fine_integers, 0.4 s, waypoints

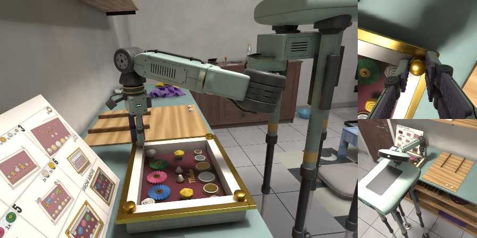R 701 147 75, 1 0 -100, 30 -95 0, 23. Base. Camera 621 828 383, -7 -93 -35, -99 9 -5
70097,14655,7503,31027,4817,181,2262,0,0,0

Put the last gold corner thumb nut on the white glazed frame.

70116,14661,7500,31278,-2651,192,3784,18,9,2
